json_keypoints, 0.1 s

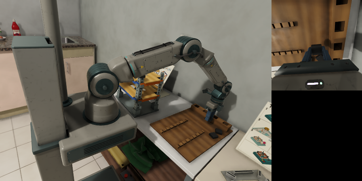R 692 -170 72, 0 -1 -100, 100 2 0, 34. Base. Camera -148 -513 604, 52 71 -47, 83 -54 11
{"arm": {"points": [692.2, -169.1, 191.6, 665.4, -170.3, 71.6, 719.6, -169.3, 71.7]}, "base": [0.0, 0.0, 0.000]}

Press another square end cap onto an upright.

{"arm": {"points": [678.3, -144.1, 239.5, 656.1, -145.2, 119.5, 700.4, -144.4, 119.5]}}
